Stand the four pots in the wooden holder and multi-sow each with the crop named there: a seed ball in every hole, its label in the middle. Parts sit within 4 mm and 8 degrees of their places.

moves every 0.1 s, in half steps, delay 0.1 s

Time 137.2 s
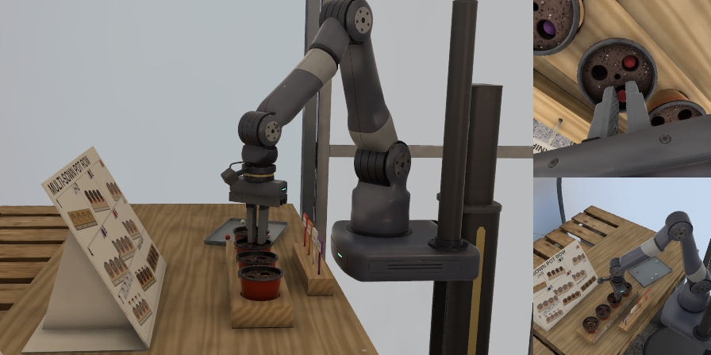C510 R495594576500600500409499542012e541478619

R502500501500500500508
hold
hold
hold
R500486503
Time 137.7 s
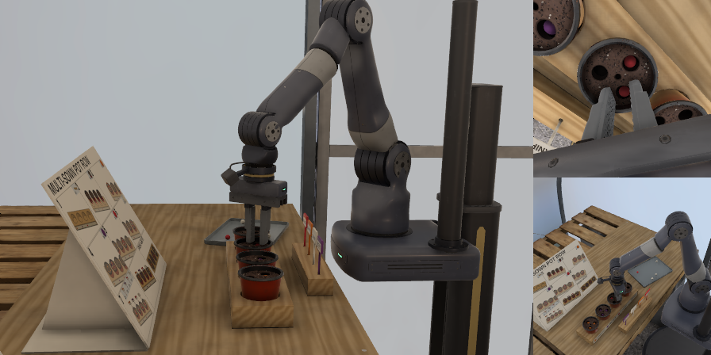C510 R495594576500600500409499542020e541478618

R499466507
R494452524
R488450553498498499500
R482460578500496500500
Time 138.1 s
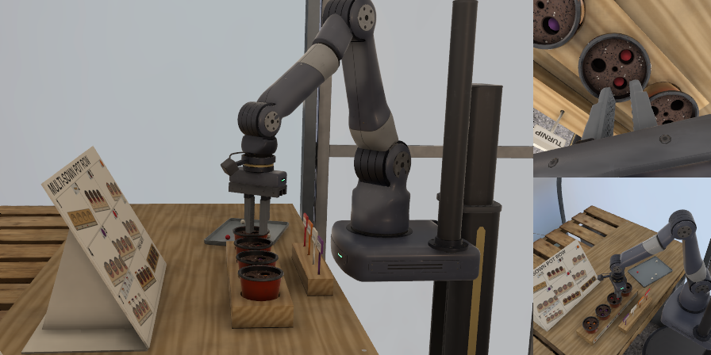C510 R494586579500600500409500542020e545475625

R477476592500496500500
R476490599500496500500
R475500601500494500500
R475508598503494500500
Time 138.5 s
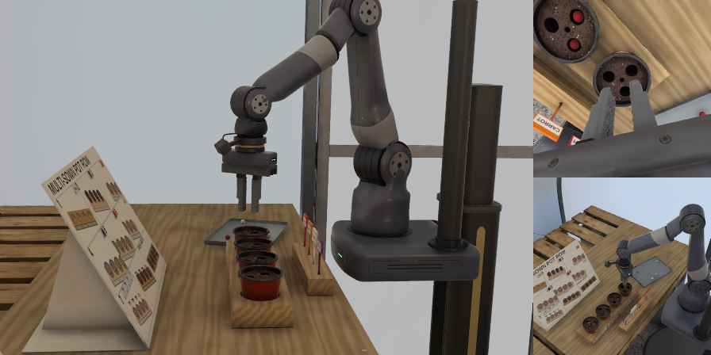C510 R490582596500600499408500540020e548473632

R475514601503494500500
R475522598
R475528598502496501500
R477536592502494501500
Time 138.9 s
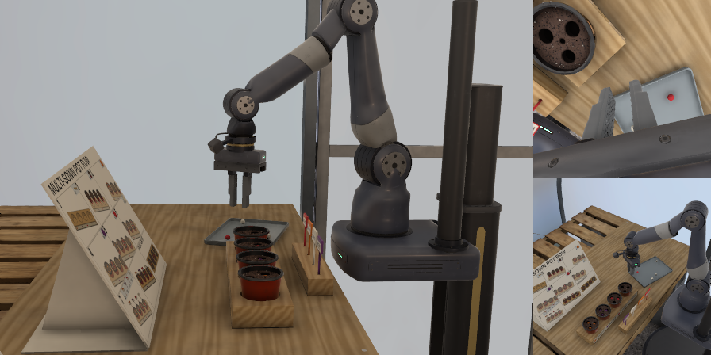C510 R484585618500600499407501536020e546472638

R477544589502494501500
R480554583503496500500
R483562568503496500500
R489562549
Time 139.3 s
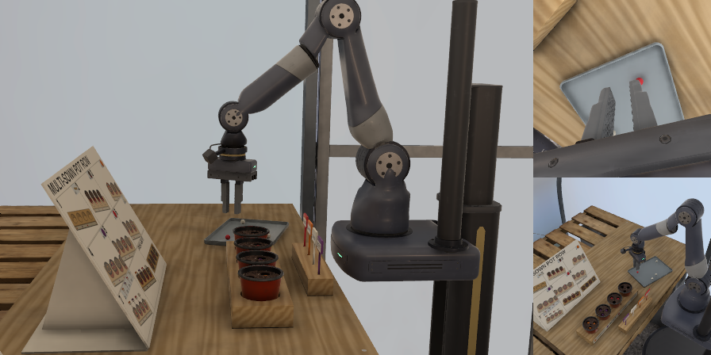C510 R478596639500600500405500532020e534476644

R494550524
R498532509
R500514503
hold
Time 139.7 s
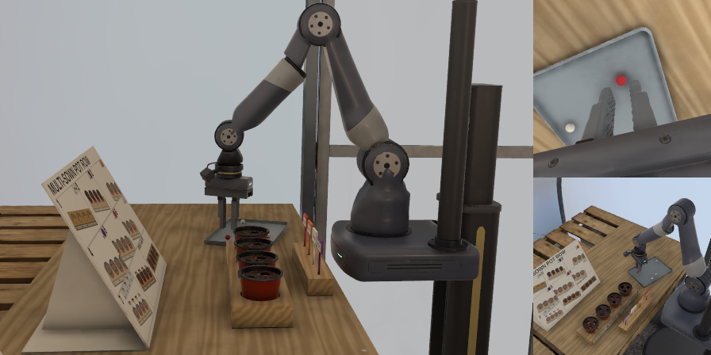C510 R476605644500600500405500531020e527479645

hold
hold
hold
R500512500
R500522500
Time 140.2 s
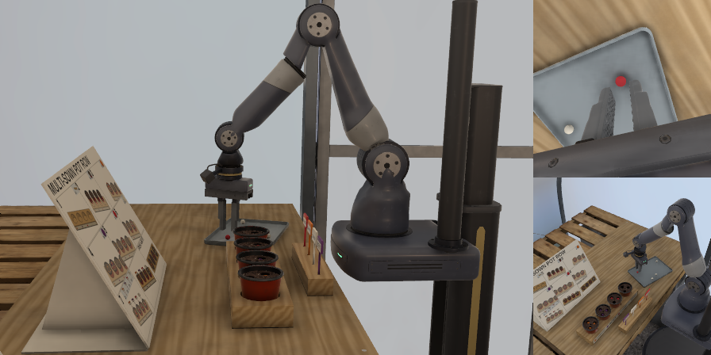C510 R477606644500600500405500531020e527480645

R502524501
R502520501
R502512501
hold
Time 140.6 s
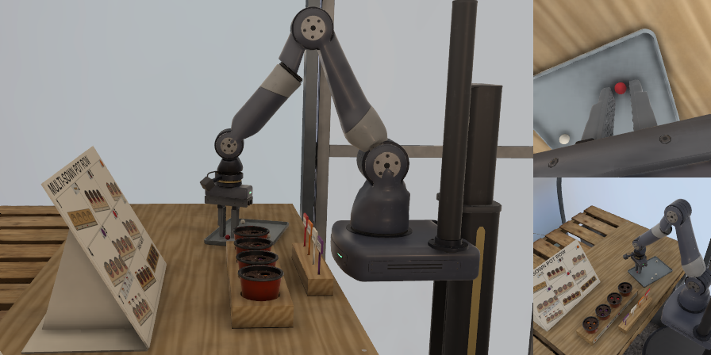C510 R477611644500600500405500531020e523482645

hold
R500498500
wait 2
R502498501499500502489
hold
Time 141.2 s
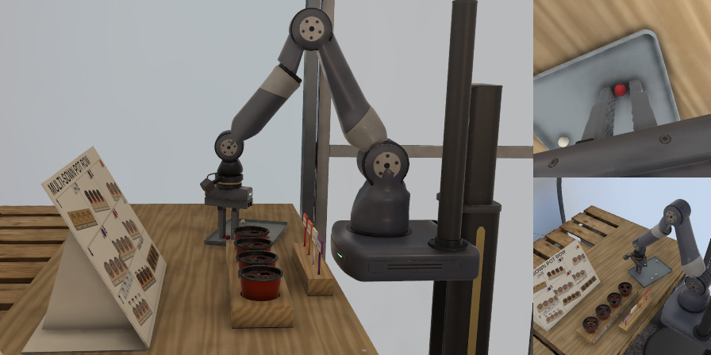C510 R477611644500600500405500531020e523482645

hold
R500500500
R501488498
R503464497
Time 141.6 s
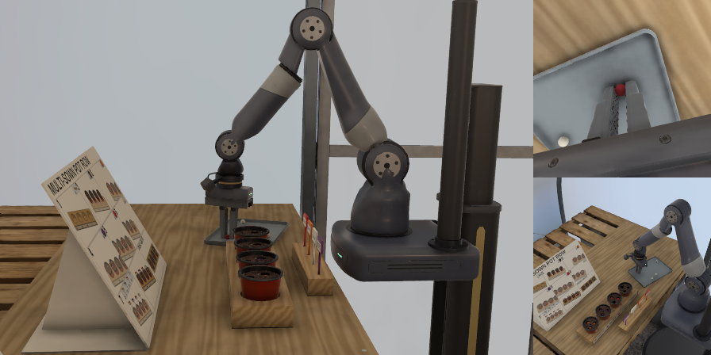C510 R477610644500600500405500531011e524481645

R506442484500494500500
R509428463500486500500
R515428441501478498500
R519434427500470497500
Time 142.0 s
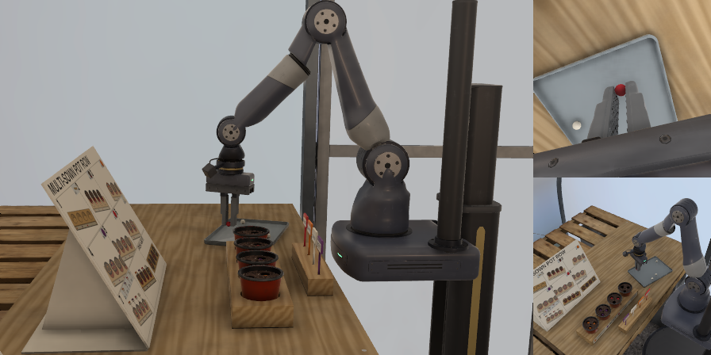C510 R477599640499600500404499526011e533477643

R522446418498466499500
R523458414500464500500
R521466409500464500500
R523470408498464499500
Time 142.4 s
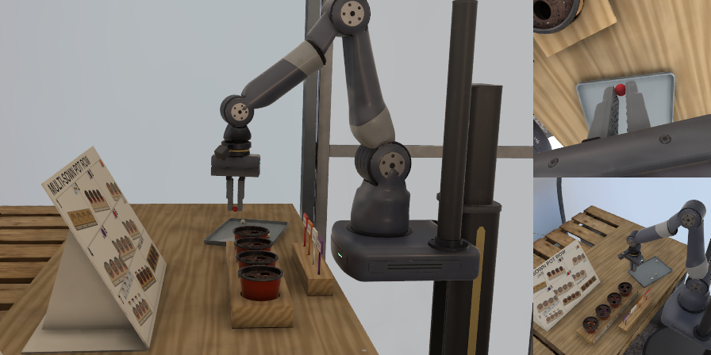C510 R482587622500600501400500502011e544473638

R524476406498464499500
R524482404497466500500
R524488404498466499500
R524492404498464499500
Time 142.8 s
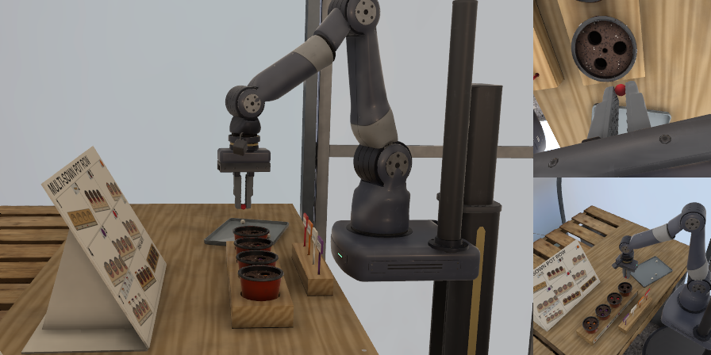C510 R488582601500600500403500475011e547473633

R524502404498464499500
R524512404498466499500
R521528412497472500500
R517546432497484500500
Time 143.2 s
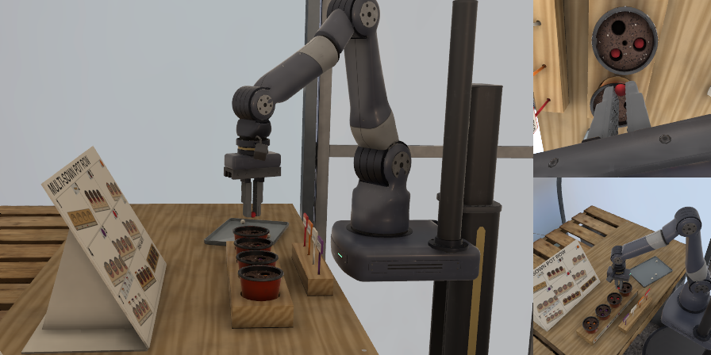C510 R494582577500600500415501447011e544476622

R511552457498492499500
R506548481
R501530498499500502500
R500512503
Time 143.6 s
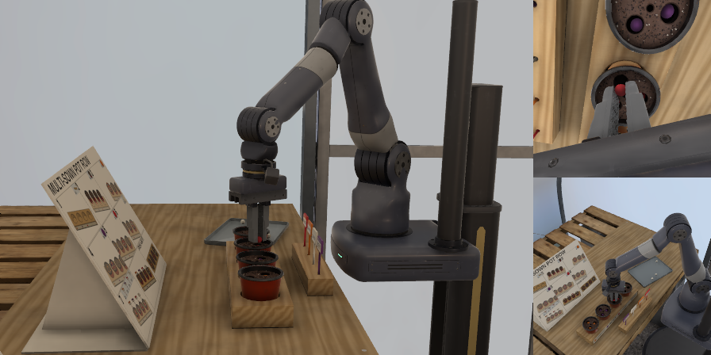C510 R496593569501600500418501442011e540479615

hold
hold
hold
R500498503500500500509
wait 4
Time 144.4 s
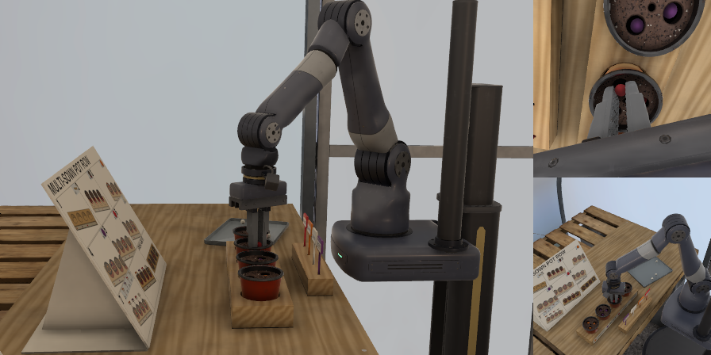C510 R496594569500600500418500443011e540479615

hold
hold
hold
R502486504
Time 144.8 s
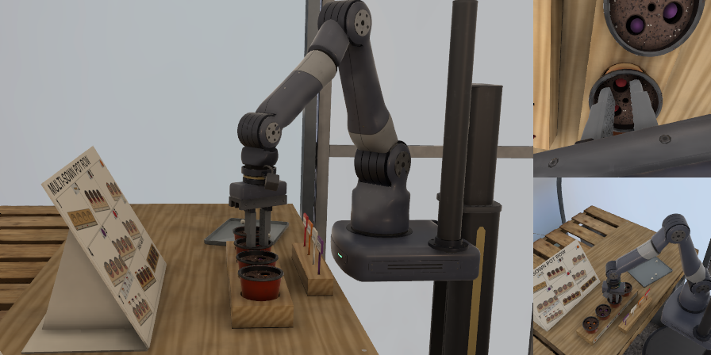C510 R496594569500600500418500443020e540479615

R501462508
R499446528500504500500
R495442560500508500500
R493448587500514500500
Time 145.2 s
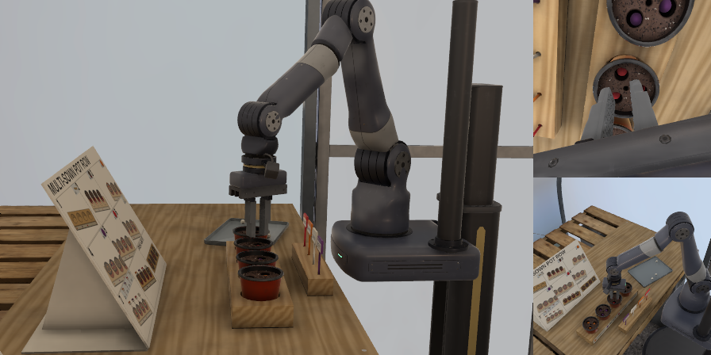C510 R495585573500600500417500444020e545475623

R491462604500522500500
R491476610500528500500
R491486610500530500500
R490492611501530498500
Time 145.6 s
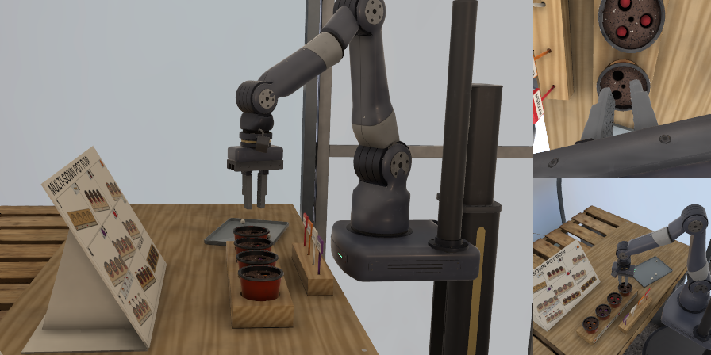C510 R493578595500600499409500459020e552471635

R490498614501532498500
R490504611502530501500
R490506611502530501500
R490510611503530500500
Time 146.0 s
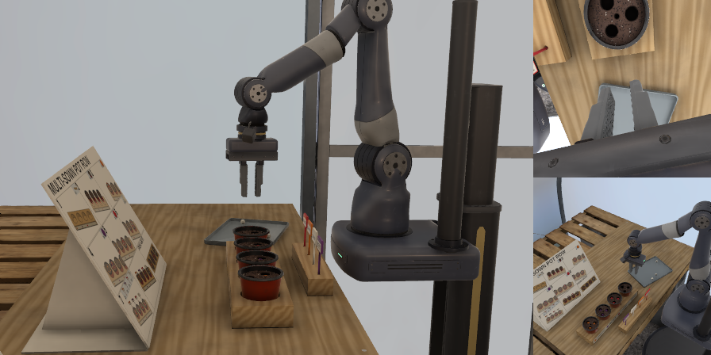C510 R490578619500600499402500482020e556470642

R490514611503530500500
R490520611503530500500
R490522608503528500500
R490526608501530498500
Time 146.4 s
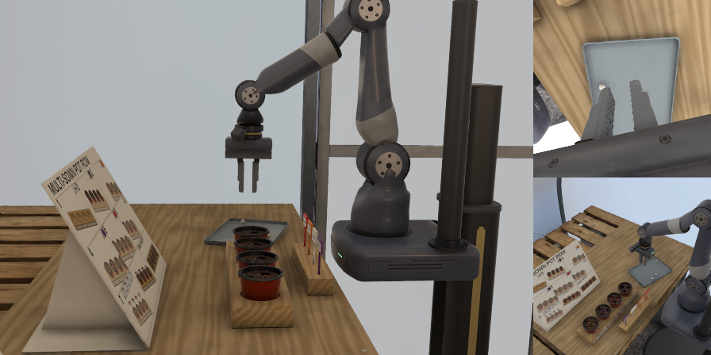C510 R488581643500600499400500505020e554470646

R490532606500530500500
R490540606502530501500
R491546604503530500500
R490554593503524500500
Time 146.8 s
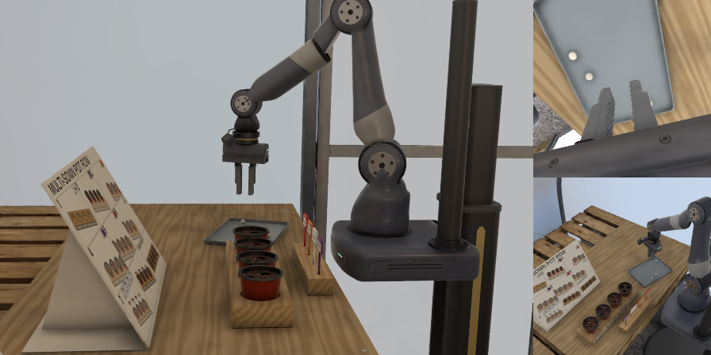C510 R485588666500600498404501527020e544473653

R492568581503518500500
R494566558502512501500
R498556533
R499538513
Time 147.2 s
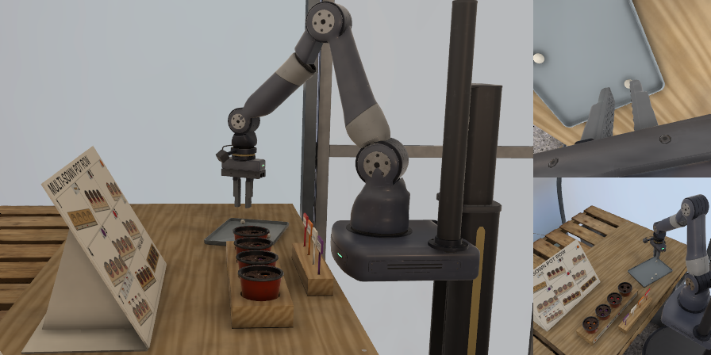C510 R484602681500600499408500539020e533479662

R500516503
hold
hold
hold
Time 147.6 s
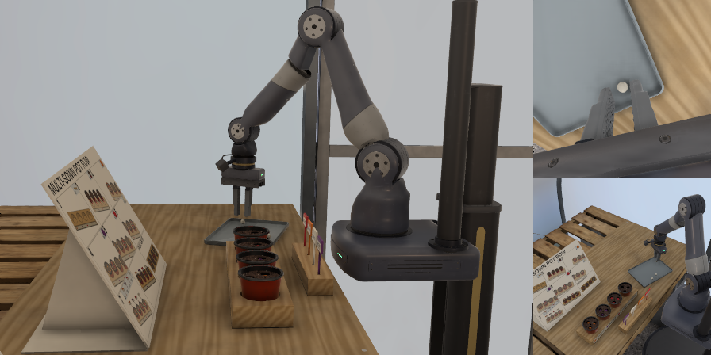C510 R483605682500600499408500539020e531479663

hold
R501500498
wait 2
R500500500
hold
R500502500
R501512498
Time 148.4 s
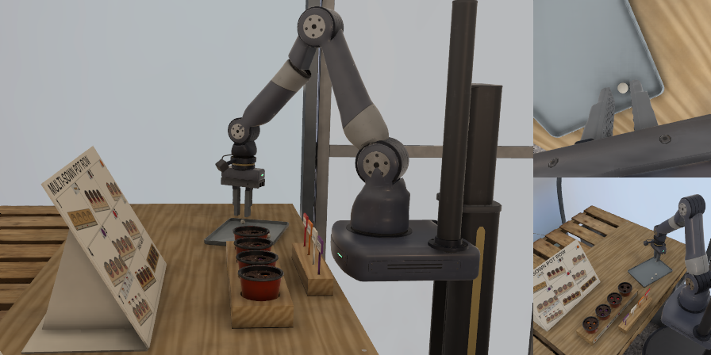C510 R483606682500600499408500539020e531480662

R503522500
R502524501501500498500
R500520500
R500510500
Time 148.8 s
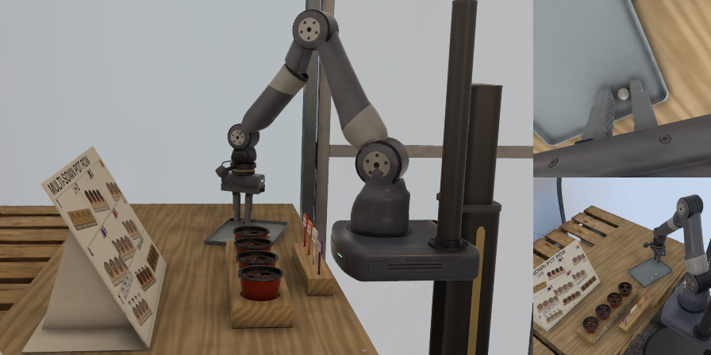C510 R483610682500600500408500539020e527482664

hold
hold
hold
R501500498500500500489
hold
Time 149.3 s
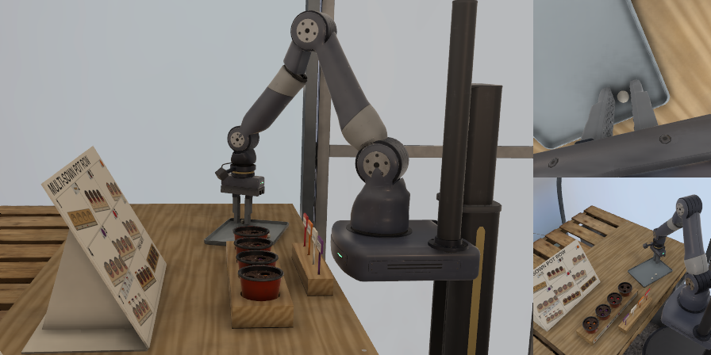C510 R484611682500600500408500539020e527482664

hold
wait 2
R502498501500500500497
R500486500
R500462497
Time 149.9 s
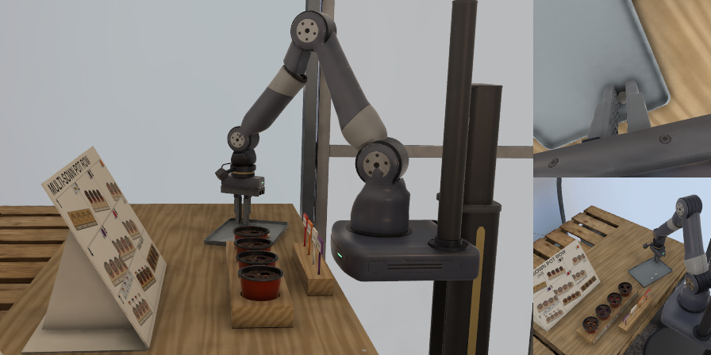C510 R484611682500600500408500539011e527482664

R503440481
R507426456
R509424433
R509434417499502502500
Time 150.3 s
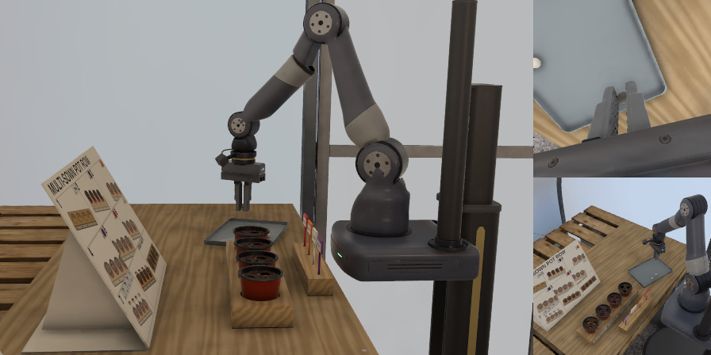C510 R484597675500600500408500539011e540475655

R510448407
R512458401498502499500
R512462396
R511470397
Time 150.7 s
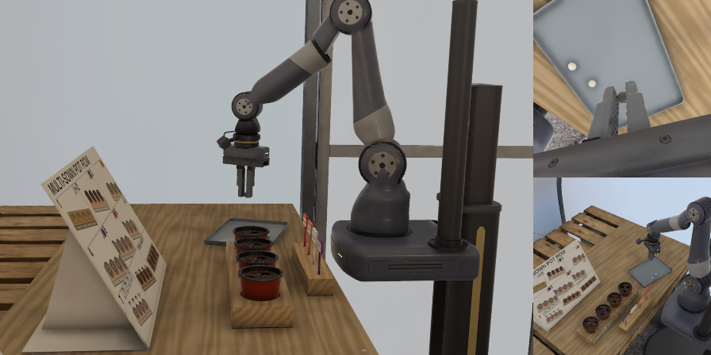C510 R487586657500600500408500540011e549471648

R510476392497502500500
R510482392
R512488393
R512494390498502499500
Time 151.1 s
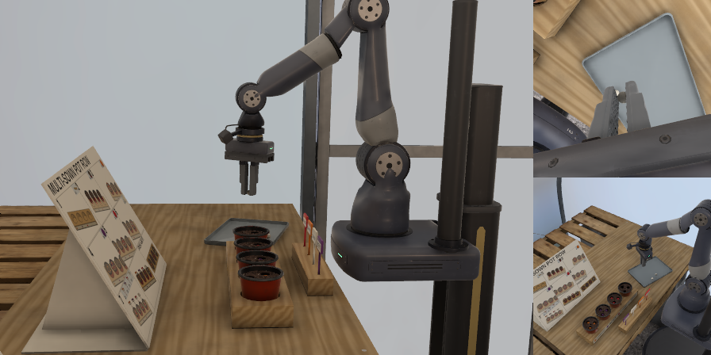C510 R490580631500600500409500541011e556470642

R512504390
R510514389497502500500
R510530404
R507548423
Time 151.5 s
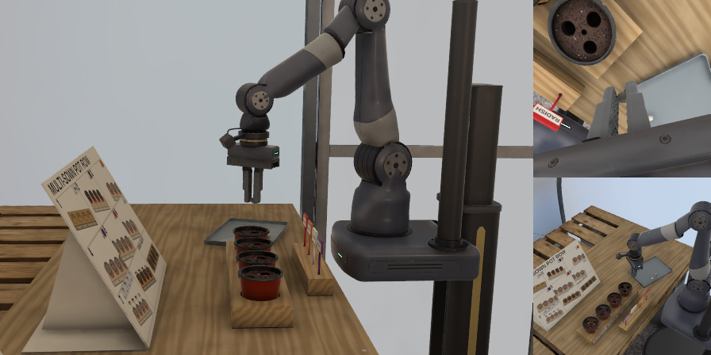C510 R492581610500600501409500542011e553471638

R502554449
R501550477
R501534496
hold
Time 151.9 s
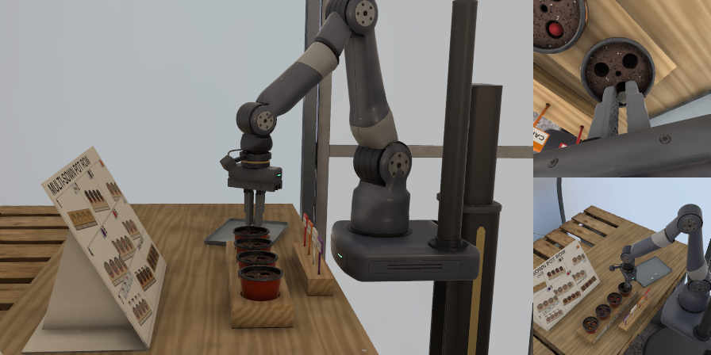C510 R494593599500600500410500543011e544474630

R502502501
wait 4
R500500503
hold
hold
hold
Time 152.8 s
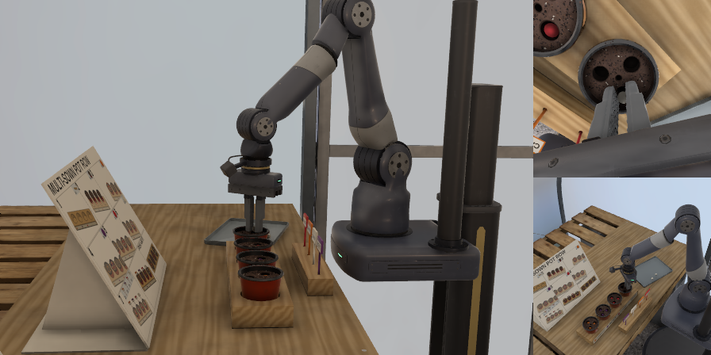C510 R494594599500600500410500543011e544474630

R500498503500500500509
hold
hold
hold
R502488501
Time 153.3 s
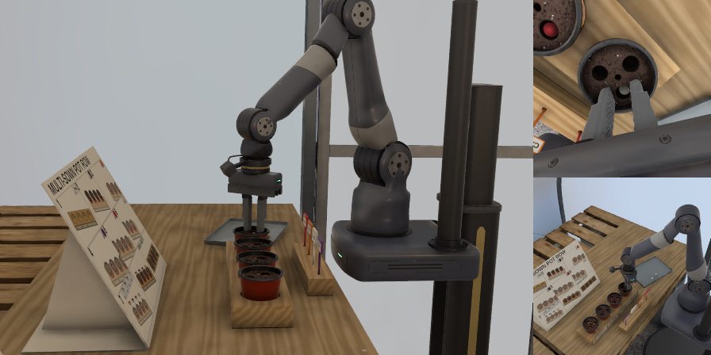C510 R493594599500600500410500543020e544474630

R503468505
R506454524500506500500
R509452550500514500500
R510464570500522500500
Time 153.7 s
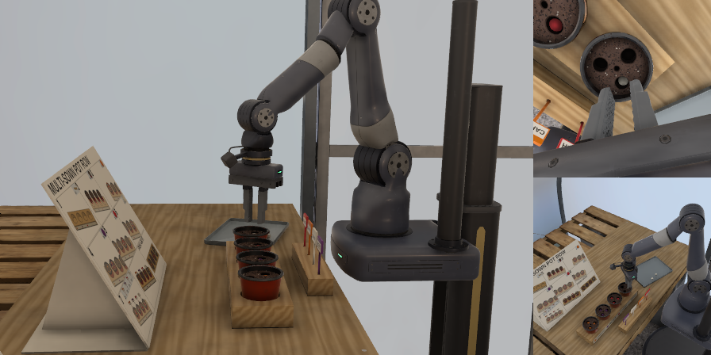C510 R494588601500600500410500544020e548472633

R512480580500528500500
R512494586500532500500
R514502587501536498500
R514510587501536498500
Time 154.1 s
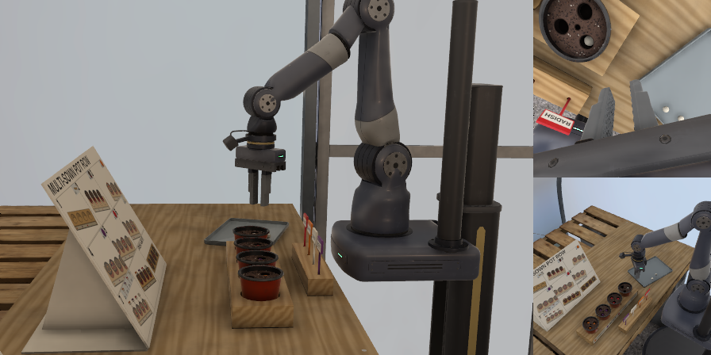C510 R497583620500600499423501564020e558470642

R514516584502534501500
R514520584502534501500
R514526581503534500500
R511532579501534498500
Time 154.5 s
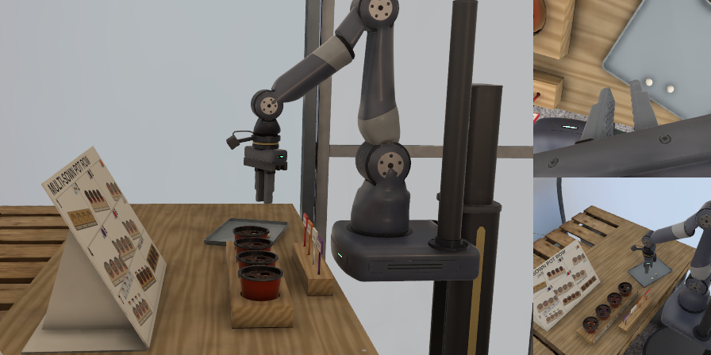C510 R499586638500600499443500582020e560469645

R510540576500534500500
R510550570502532501500
R509558559503526500500
R507560546503520500500
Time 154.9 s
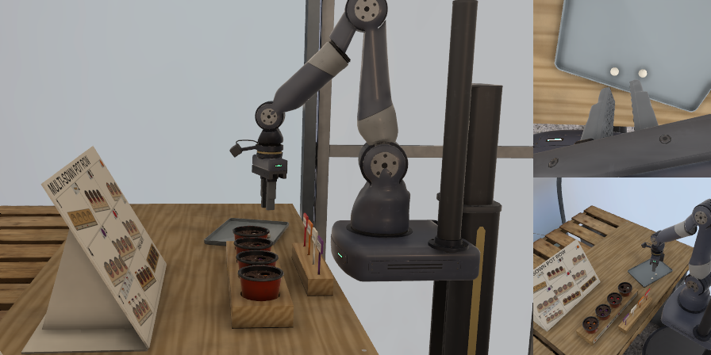C510 R501596654500600499465501594020e551471648

R504550525
R502532510
R500514503500500500500
hold
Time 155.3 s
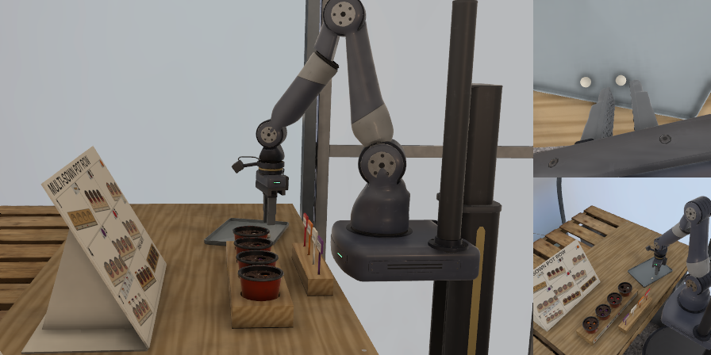C510 R502605658500600500471500596020e543473651

hold
R500512500
R500522500
R501524498
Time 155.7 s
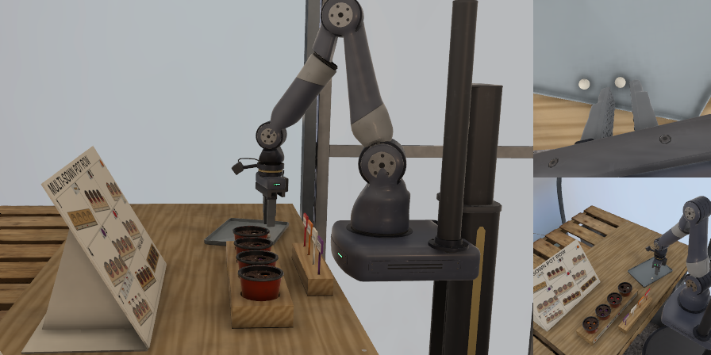C510 R502607658500600500471500596020e540474651

R500520500
R502512501
hold
hold
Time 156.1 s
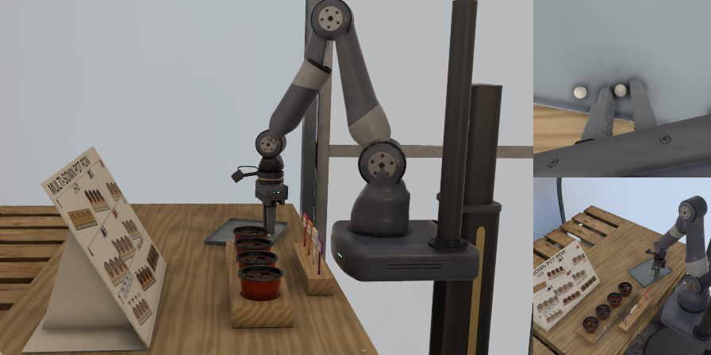C510 R502611658500600500471500596020e537475652

hold
R500500500500500500489
hold
hold
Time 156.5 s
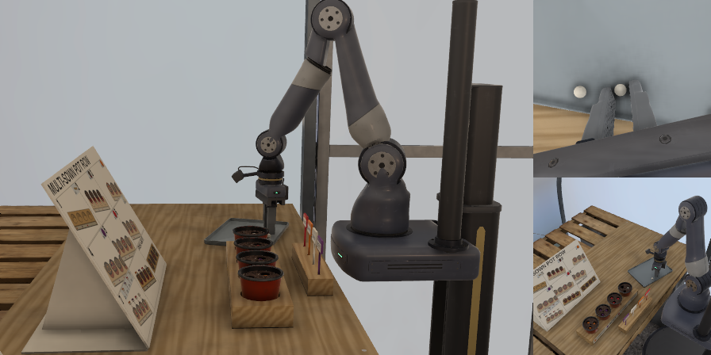C510 R502611658500600500471500596012e537475652

hold
R500486500
R500464497500500500497
R498444485500502500500
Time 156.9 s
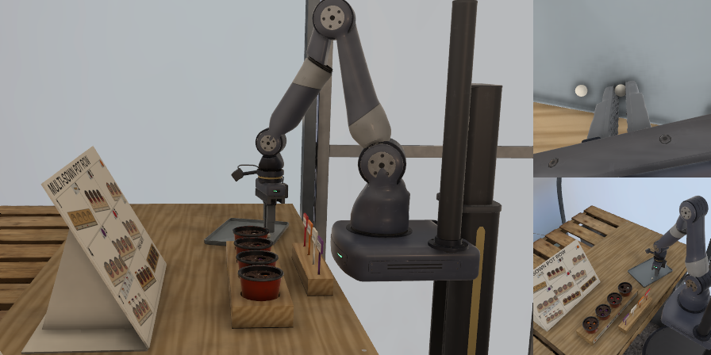C510 R502607658500600500471500596011e541474651

R494430465500504500500
R488426444500506500500
R483434429500508500500
R481448419498510499500
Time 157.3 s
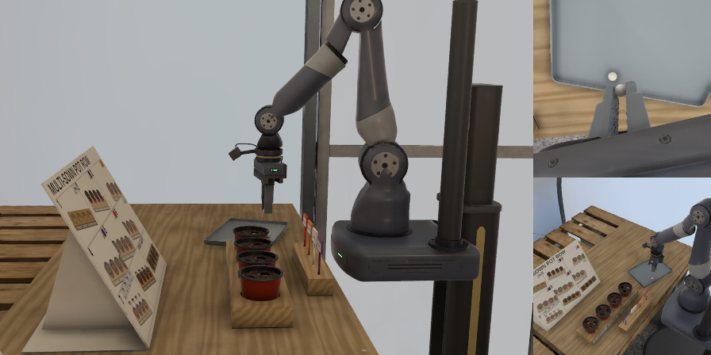C510 R500594649500600501474499597011e553471647

R477456411498510499500
R477464408497510500500
R478470404499510502500
R477478402500510500500
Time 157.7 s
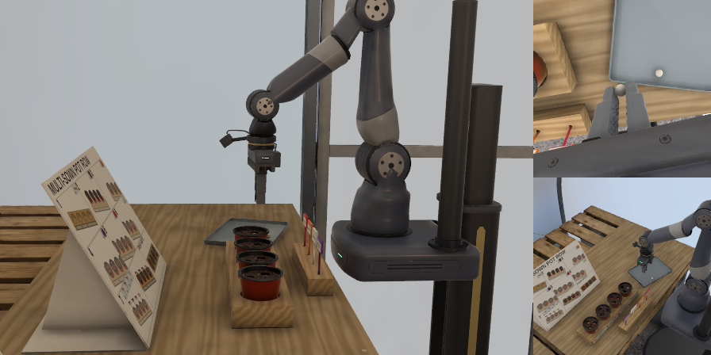C510 R495584627499600501483499599011e557470642

R477486399498510499500
R477498402497508500500
R475510401497508500500
R479526415498508499500
